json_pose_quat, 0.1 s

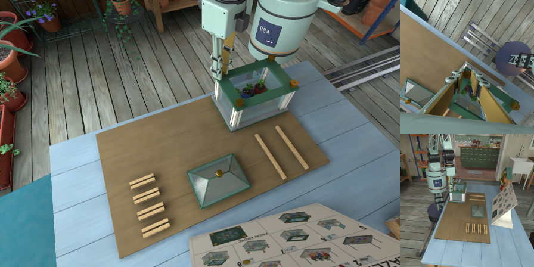R 643 82 179, 0 0 -100, -100 -2 0, 25. Base. Camera 1099 393 680, -37 -34 -86, -66 75 -1
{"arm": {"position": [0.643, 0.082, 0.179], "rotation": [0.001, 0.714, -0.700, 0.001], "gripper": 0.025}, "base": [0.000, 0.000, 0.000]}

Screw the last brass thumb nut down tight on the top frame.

{"arm": {"rotation": [0.001, 0.577, -0.817, 0.000], "gripper": 0.021}}
